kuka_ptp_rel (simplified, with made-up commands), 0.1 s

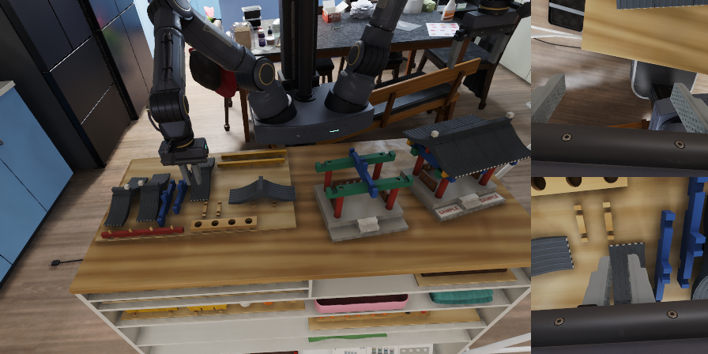R joints 50 27 37 89 -39 68 5, 449 -427 110, 0 0 -100, -12 -99 0, 17. L joints 1 -5 -10 94 -20 87 -10, 340 371 287, 0 0 -100, 0 -100 0, 110. Torso joints 540. Base. Camera 1066 -274 650, -73 5 -68, 14 99 -8

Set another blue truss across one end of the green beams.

R: PTP_REL {A1 2.50, A2 0.80, A3 0.35, A4 -1.62, A5 -0.26, A6 0.10, A7 -2.80}
